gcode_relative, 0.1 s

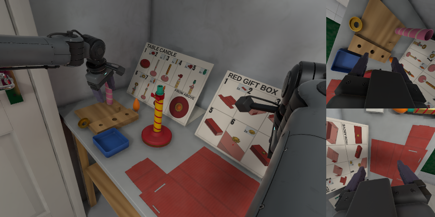R 426 -199 237, 33 4 -94, -89 -32 -33, 94. L 362 410 154, 26 18 -95, 88 35 31, 68. Base. Camera 33 -230 540, 61 58 -54, 72 -69 7

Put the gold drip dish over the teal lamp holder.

T2 G91 G1 X-16.9 Y8.4 Z-14.0 A-2.0 B0.4 C7.6 S68.1
